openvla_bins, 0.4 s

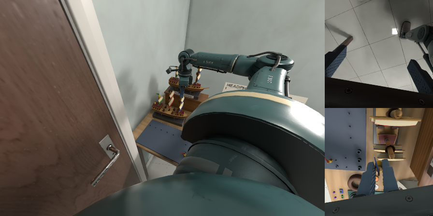R 114 -79 640, 1 76 66, 16 -65 74, 13. L -315 656 79, 0 76 65, 66 -48 57, 110. Base. Head -49 41. Camera 621, 0 -75 -66

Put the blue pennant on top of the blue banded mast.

131 112 141 128 163 157 23 128 128 128 128 128 128 255 128 128 128 128 128
